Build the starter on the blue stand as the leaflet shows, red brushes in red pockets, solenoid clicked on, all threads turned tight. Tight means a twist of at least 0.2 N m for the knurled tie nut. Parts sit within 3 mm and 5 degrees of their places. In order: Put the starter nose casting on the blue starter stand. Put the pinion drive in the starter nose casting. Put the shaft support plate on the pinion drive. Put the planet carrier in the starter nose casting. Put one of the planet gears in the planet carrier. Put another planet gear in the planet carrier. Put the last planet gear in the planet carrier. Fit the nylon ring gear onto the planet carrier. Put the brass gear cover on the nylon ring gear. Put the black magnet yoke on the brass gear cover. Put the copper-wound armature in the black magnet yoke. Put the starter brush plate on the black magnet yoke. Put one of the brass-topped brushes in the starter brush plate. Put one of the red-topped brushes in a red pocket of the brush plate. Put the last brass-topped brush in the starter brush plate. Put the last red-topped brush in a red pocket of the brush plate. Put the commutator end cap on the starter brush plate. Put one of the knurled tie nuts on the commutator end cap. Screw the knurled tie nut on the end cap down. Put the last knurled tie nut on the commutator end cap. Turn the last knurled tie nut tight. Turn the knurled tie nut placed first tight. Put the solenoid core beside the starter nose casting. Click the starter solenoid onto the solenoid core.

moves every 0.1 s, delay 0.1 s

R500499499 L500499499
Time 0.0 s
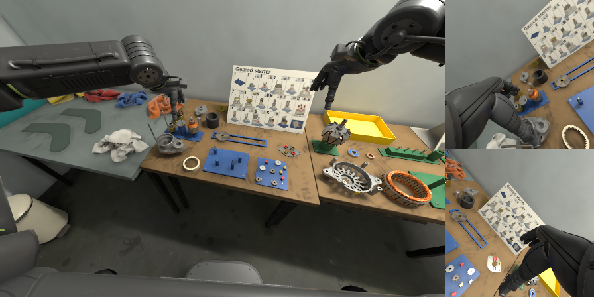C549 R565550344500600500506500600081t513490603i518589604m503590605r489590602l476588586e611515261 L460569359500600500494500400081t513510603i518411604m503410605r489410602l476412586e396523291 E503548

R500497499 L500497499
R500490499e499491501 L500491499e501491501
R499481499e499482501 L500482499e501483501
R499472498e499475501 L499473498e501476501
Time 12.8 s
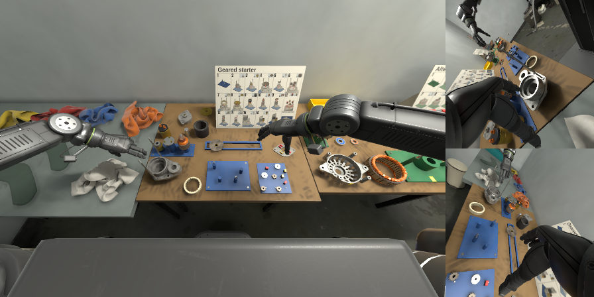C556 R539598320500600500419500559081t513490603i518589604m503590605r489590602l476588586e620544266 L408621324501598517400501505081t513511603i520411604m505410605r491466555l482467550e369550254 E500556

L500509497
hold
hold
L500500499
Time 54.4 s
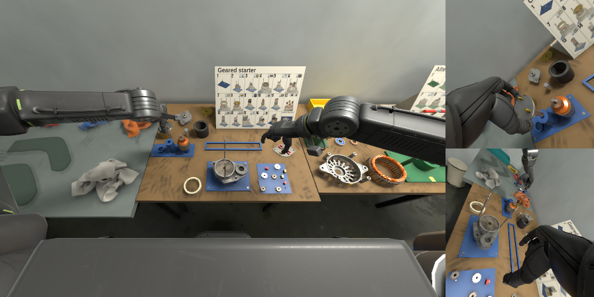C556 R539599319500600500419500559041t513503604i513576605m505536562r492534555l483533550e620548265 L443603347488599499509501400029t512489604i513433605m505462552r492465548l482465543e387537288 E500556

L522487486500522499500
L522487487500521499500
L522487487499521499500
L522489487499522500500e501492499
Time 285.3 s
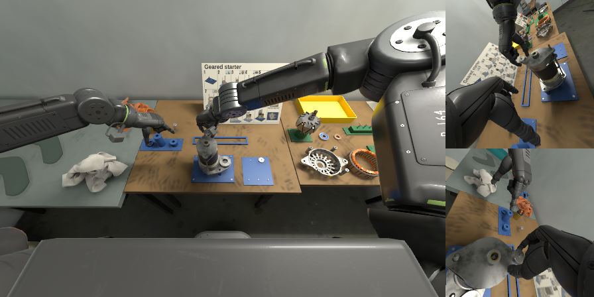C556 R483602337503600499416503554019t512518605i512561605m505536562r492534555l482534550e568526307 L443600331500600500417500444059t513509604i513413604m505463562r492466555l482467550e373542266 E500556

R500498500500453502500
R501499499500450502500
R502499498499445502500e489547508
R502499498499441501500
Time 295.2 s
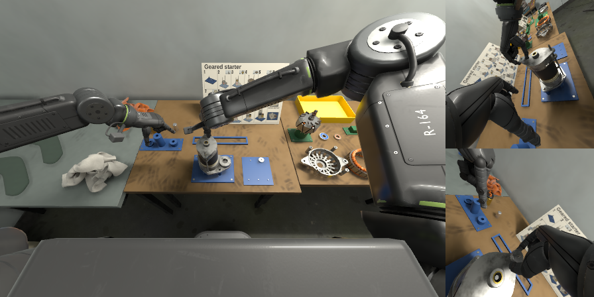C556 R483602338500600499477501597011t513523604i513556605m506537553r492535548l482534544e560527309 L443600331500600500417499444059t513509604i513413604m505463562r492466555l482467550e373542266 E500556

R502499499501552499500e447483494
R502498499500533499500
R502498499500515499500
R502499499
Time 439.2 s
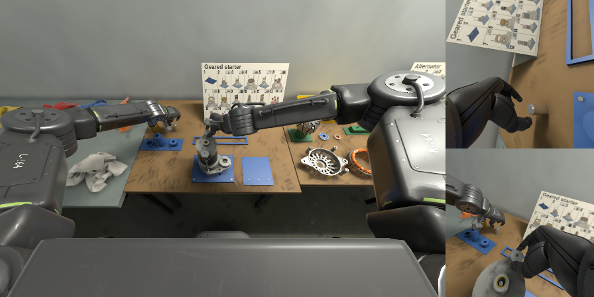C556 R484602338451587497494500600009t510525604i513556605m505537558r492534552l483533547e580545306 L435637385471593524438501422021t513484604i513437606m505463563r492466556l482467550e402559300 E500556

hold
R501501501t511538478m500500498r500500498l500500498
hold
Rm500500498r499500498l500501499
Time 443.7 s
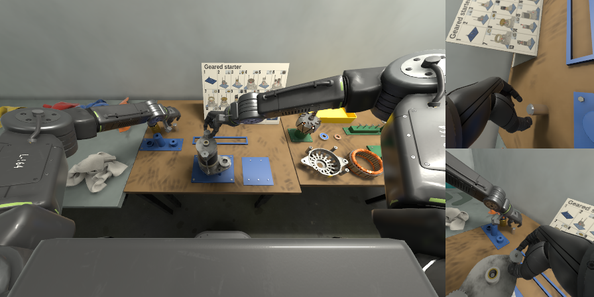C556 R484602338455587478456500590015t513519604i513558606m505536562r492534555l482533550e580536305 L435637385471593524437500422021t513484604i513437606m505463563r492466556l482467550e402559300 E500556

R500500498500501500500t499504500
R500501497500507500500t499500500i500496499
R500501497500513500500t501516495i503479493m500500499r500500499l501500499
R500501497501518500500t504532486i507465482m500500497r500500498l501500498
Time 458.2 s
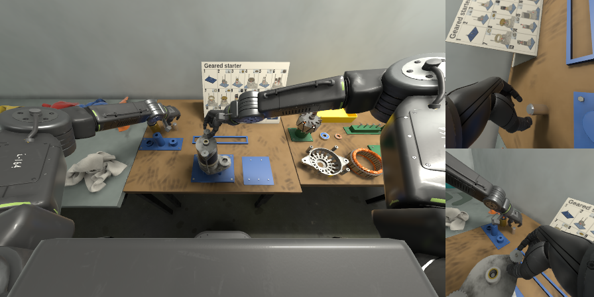C556 R484601338455587478456501590019t514517605i512562605m506536562r492534555l482533550e581537304 L435636385471593524437500422021t513484604i513437606m505463563r492466556l482467550e402558300 E500556

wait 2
R501500499501500500500t497506499i500496500
Rt498506499
Rt499506499i500496500
Rt499505500i500496500
Ri500496500
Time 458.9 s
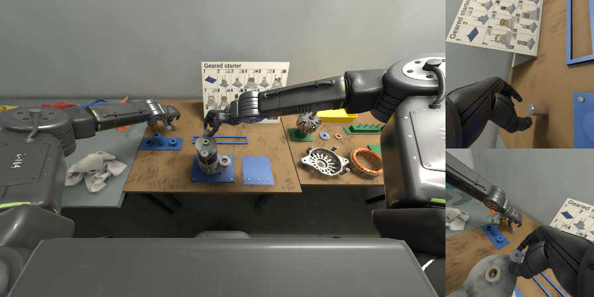C556 R484601338455587478456500590013t513521604i512558605m506536562r492534555l482533550e581537304 L435636385471593524437500422021t513484604i513437606m505463563r492466556l482467550e402558300 E500556

R500501499500501500500t499500500i501500500
R500501498500506500500t501516495i503484495m500500499r500500499l500500499
R500501498500513500500t503532485i505469485m500500498r500500497l501500498
R500501497501518500500t505541476i507460476m500500497
R500500497501520500500l501500498
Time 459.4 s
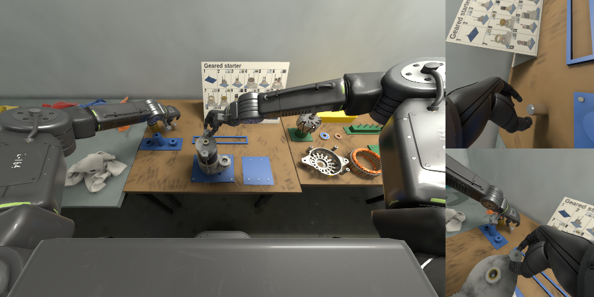C556 R484601338454587481462501592010t513524604i514556605m506536561r492534554l482533549e582539304 L435636385471593524437500422021t513484604i513437606m505463563r492466556l482467550e402558300 E500556

R500500497501520501500t506540477m500500497r500500498l500500498e497515502
R499500498500520501500i507460475r500500498
R500501499500521500500t509537478m500500497r500500498l500500498
R500501499501520500500
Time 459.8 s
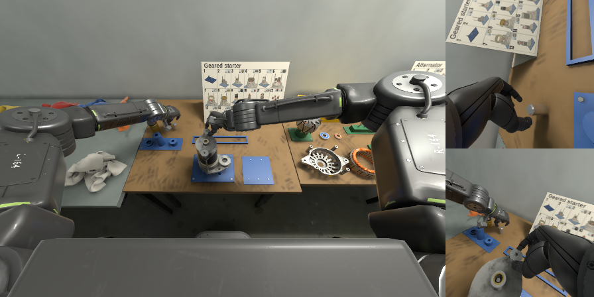C556 R484601338451587492485500599007t509527603i514557605m506536558r492534551l482533546e581544305 L435635385471593524437500422021t513484604i513437606m505463563r492466556l482467550e402558300 E500556

R500501500501514500500t512537479m500500497r500500498l501501498
hold
hold
Rt515536479m500501499r499501498l500501499
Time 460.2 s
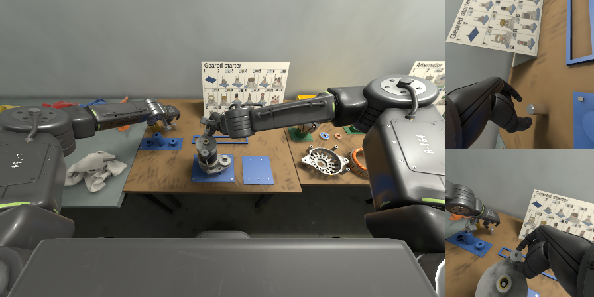C556 R484601338450587501502500600007t507528602i514557605m506536554r492534549l483534544e579547306 L435635385471593524438500422021t513484604i513437606m505463563r492466556l482467550e402558300 E500556

hold
hold
Rt511529486i505467484 L500506500
R500500501t503511497i501488497 L500512500499499501500
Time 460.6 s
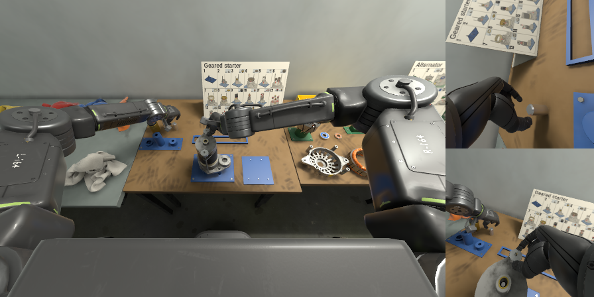C556 R484601338450587501502500600008t509527603i514557605m506537553r491535548l482535543e579547306 L435635385471593524437500422021t513484604i513437606m505463563r492466556l482467550e402558300 E500556

Rt499500500i500501500r500500501 L500515500
R500500500t499500500i500502500 L501513500
Rt499500499i500503500 L501508499
Rt499499499i500503500
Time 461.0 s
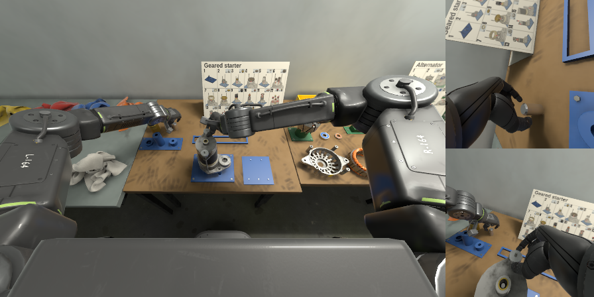C556 R484601338450587501503500600011t509524604i514558605m506537553r492535548l482535543e579547306 L435640385470593523438499421021t513484604i513437606m505463563r492466556l482467550e404560301 E500556

Rt500495500i500505500m500499502l500500501
Rt502492501m500499505r500500502l500500502
R500499499t504491501i499501500m500499506l500499503
R500497499t504492501m500500505r500499505l501498503
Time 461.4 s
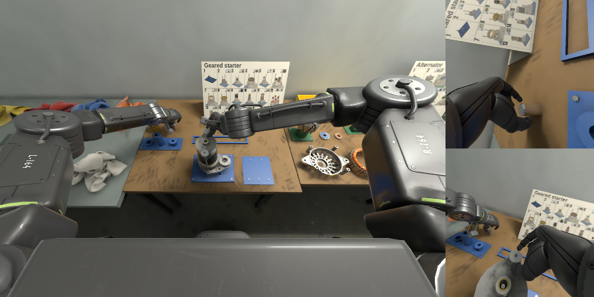C556 R484601338450587502503500600016t509521603i514563605m506536555r492535549l482535544e579547306 L435641385470593523438499421021t513484604i513437606m505463563r492466556l482467550e404561300 E500556

R500488498t503495501m500500504l501498503
R500479498t501500500r500499504e502485499
R500473498t500503500e501482499
R500474499m500500501l500500501e500484499
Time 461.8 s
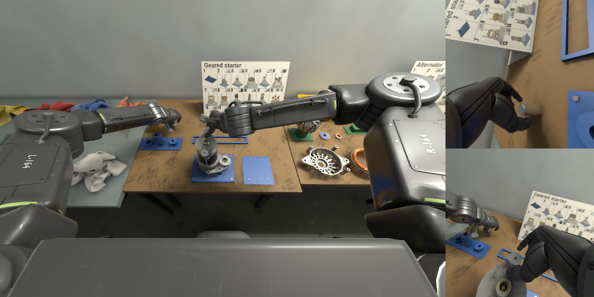C556 R484597338450587502503500600023t513513604i513562605m506536561r492533554l483532548e579544306 L435641385470593523438499421021t513484604i513437606m505463563r492466556l482467550e404561300 E500556

R501482499l500500501e500487499
R501492499e499495500
Rl500500501
hold
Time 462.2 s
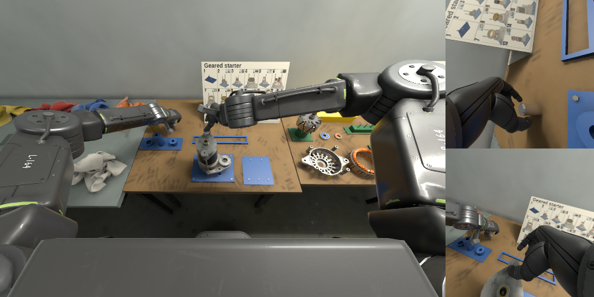C556 R484591338450587502503500600020t513516604i513562605m506536562r492533555l482532549e579540305 L435641385470593523438499421021t513484604i513437606m505463563r492466556l482467550e404561300 E500556

hold
R509497498502495497500t500499500i500501500 L500500498501500499500t500498501i500504500
R517494497503489495500 Lt500492501i500509500
R524492495504484492500 L501500497t500488500i500512500
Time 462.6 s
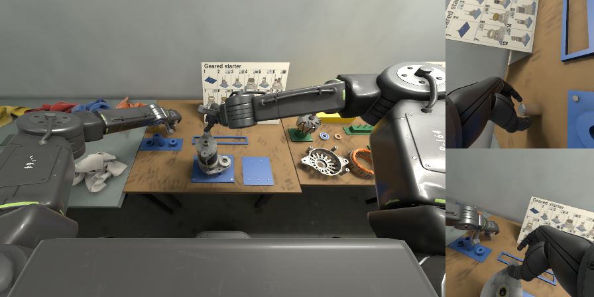C556 R484591337451587501502499600020t513516604i513562605m506536562r492533555l482532550e580541305 L435642385470593523438500421021t513484604i513438606m505463563r492466556l482467550e404562300 E500556

R526491494505482491500 Lt500496499i500504499
R527490494505481490500 L501499498t501492498i501508498m500500498r500500498l501500498
R527490495505480490500 Lt501488497i502512496m500500497
R527491495504480490500e522480481 Lt501487496i502512496r500500497
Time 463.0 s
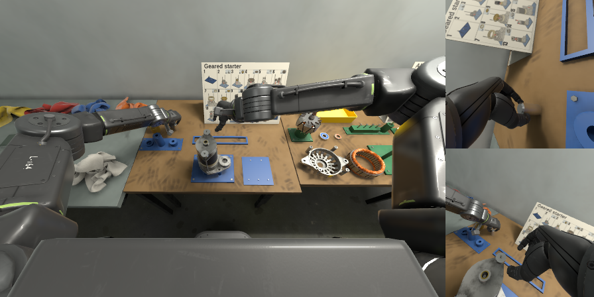C556 R493589336461592498481494598022t513515604i513563605m506536562r492533555l482532550e588536300 L435642385471593523438500421010t513477604i513446605m506463562r492466556l482467550e404562300 E500556

R527491495504481490500 Lm500500497l501500498
R527491494505481490500 Li502512496m500500497r500500498
R527490494505481490500 L500496498t501488497r500500498l500500498
R527491494505481490500 L501488498m500500497r500500498l500500498
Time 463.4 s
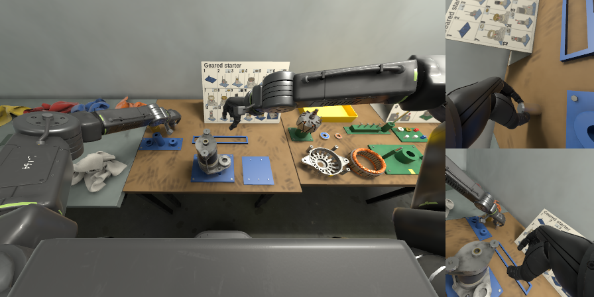C556 R503585334473596495457493590022t513515604i513563605m506536562r492533555l482532550e596528293 L435641385471593523438500421008t513476604i513447605m506463559r492466553l483467547e404562300 E500556

R527491494504480490500 L503478497
R527491493504480490500 L515470493500501500500m500500498r500500498l500500498
R527491493505480490500e513494484 L528465489m500500498r500500498
R527492494505481490500 L540465484
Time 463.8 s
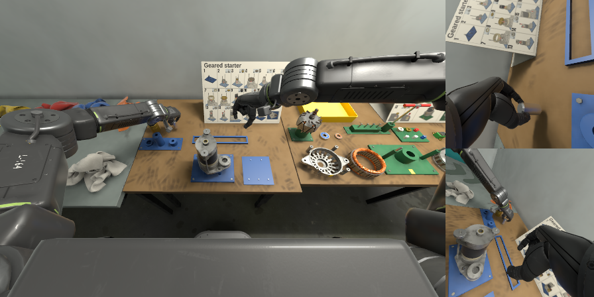C556 R513582332486599495436495577022t513515604i513563605m506536562r492533555l482532550e602525286 L436635384471593523438500422008t513476604i514447605m506463556r492466551l482467545e401558299 E500556

R526495494505482490500 L547466481m500500498r500499498l500499499e505486506
R521501495503486493500 L551468480500501500500e509485508
R515507496502492496500 L553469479
R508509498 L552469478
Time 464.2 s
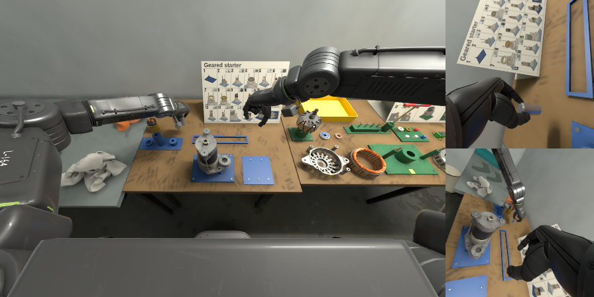C556 R522580331498600500421498561022t513515604i513563605m506536562r492533555l482532550e607525281 L451623379471593524437500422008t513476604i514447605m506463554r492465548l482466544e402553300 E500556

R503507498500499499500 L551469476500501500500
L548469472m500499499r500499499l500499499
L545468469e515486509
R499500499 L541468465500501500500e513483507
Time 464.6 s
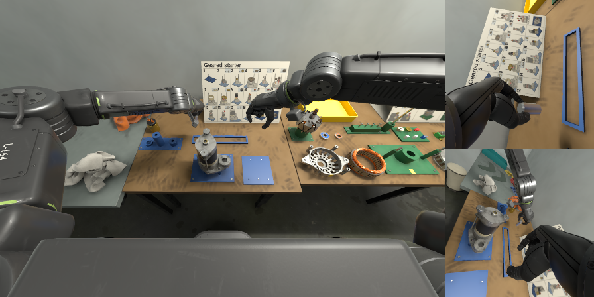C556 R524583330499600500419499559022t513515604i513563605m506536562r492533555l482532550e608527280 L470613370471593524437501423009t513476604i514447605m506463553r492465548l482466544e406549303 E500556

L538468461e514483507
L534469457e511482505
L531469454499501500500
L528470451
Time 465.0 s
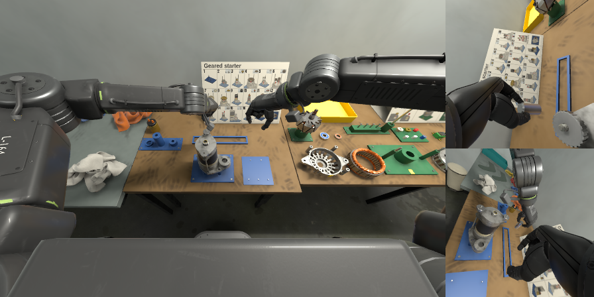C556 R524584330499600500419500559022t513515604i513563605m506536562r492533555l482532550e607527281 L483602357471592525436501423009t513476604i514447605m506462552r492464547l482465543e411543306 E500556

L526470449499501500500e516468503
L525473448e524455502
L524480448499501500500e531446499
L522500453e537455500
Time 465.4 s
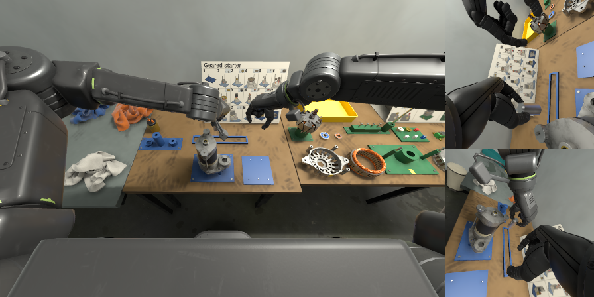C556 R524583331499600500419500559022t513515604i513563605m506536562r492533555l482532550e608527281 L493591340472593525435501424009t513476604i514447605m506462552r492464547l482465543e416533307 E500556

L518523461e540472503
L511543475e536498508
L504554487e525522512
L500558495e517535513
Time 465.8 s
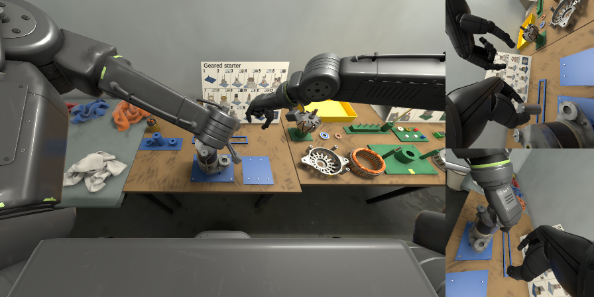C556 R524583331499600500419500559022t513515604i513563605m506536562r492533555l482532550e607527281 L500597326472593525435501424009t513476604i514447605m506462552r492464547l482465543e429522308 E500556

L499555497e511544511
L499543498e504538508
L499529498
L499516499
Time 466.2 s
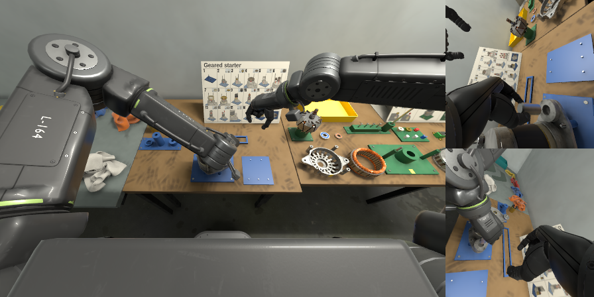C556 R524583331499600500419500559022t513515604i513563605m506536562r492533555l482532550e607527280 L500616325472593524435500424009t513476604i514447605m506462552r492464547l482465543e434535312 E500556

L499508499
L499503499t502488497i501511497
hold
hold
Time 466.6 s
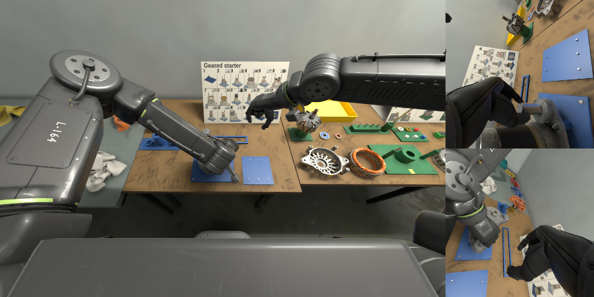C556 R524583331499600500419500559022t513515604i513563605m506536562r492533555l482532550e607527281 L500621325472593525435500424009t513476604i513447605m506462552r492464547l482465543e434539312 E500556

hold
hold
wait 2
R498499498 L498499499
hold
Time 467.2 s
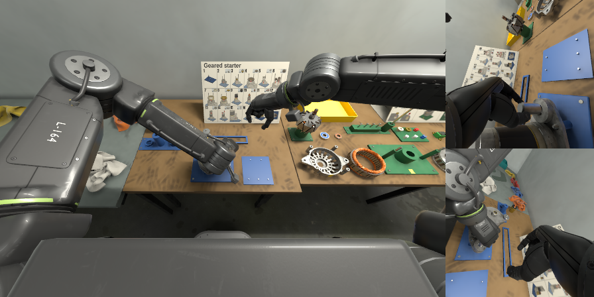C556 R524583331499600500419500559022t513515604i513563605m506536562r492533555l482532550e607527281 L500621325472593525435500424009t514475604i513446605m506462552r492464547l482465543e434539312 E500556

hold
hold
R499499499
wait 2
L498499500500500499500
L497500501500500498500
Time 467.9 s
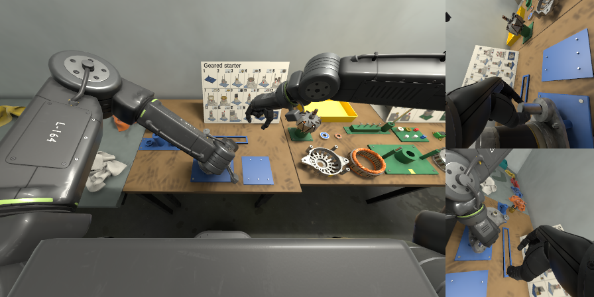C556 R524583330499600500419500559022t513515604i513563605m506536562r492533555l482532550e607527281 L500621325472593525435500424009t514475604i513446605m506462552r492464547l482465543e434539312 E500556

L497500501t500489496i502512496
hold
L499501499
L499504499
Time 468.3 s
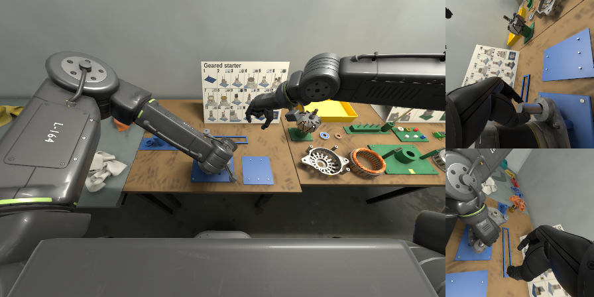C556 R524583330499600500419500559022t513515604i513563605m506536562r492533555l482532550e607527281 L499621325474593524435501424009t513476604i513447605m506462552r492464547l482465543e433540312 E500556

L499506499
L499506499
L499506499
L499506498
